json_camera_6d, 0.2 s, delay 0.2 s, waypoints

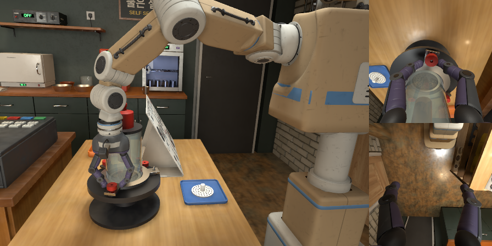R 587 -278 1093, -4 96 27, -99 0 -14, 126, tips 0 -74 146, 0 74 147. L -195 162 661, -4 95 32, -99 -1 -11, 30, tips 0 24 146, 0 -23 147. Base. Camera 480, 4 -96 -27
{"right": {"position": [0.587, -0.278, 1.093], "rotation": [0.132, 0.274, -0.953, -0.990, -0.002, -0.138], "gripper": 0.126, "thumb": [0.000, -0.074, 0.146], "index": [0.000, 0.074, 0.147]}, "left": {"position": [-0.195, 0.162, 0.661], "rotation": [0.103, 0.322, -0.941, -0.994, -0.009, -0.112], "gripper": 0.030, "thumb": [0.000, 0.024, 0.146], "index": [0.000, -0.023, 0.147]}, "base": [0.000, 0.000, 0.000]}

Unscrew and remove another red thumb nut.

{"right": {"position": [0.587, -0.278, 1.092], "rotation": [0.132, 0.275, -0.952, -0.990, -0.003, -0.138], "gripper": 0.126, "thumb": [0.000, -0.074, 0.146], "index": [0.000, 0.074, 0.147]}, "left": {"position": [-0.175, 0.165, 0.653], "rotation": [-0.055, 0.332, -0.942, -0.998, -0.059, 0.037], "gripper": 0.030, "thumb": [0.000, 0.023, 0.146], "index": [0.000, -0.023, 0.147]}, "base": [0.000, 0.000, 0.000]}
